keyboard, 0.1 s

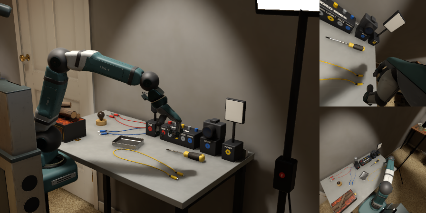R 34 516 1301, -17 96 -23, 96 21 17, 16, tips 17 25 107, 17 69 107, 6 43 74. Camera 669, 0 28 96, 100 -1 0

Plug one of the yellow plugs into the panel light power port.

> d10 f20 s1 k1 q1 l3 x1
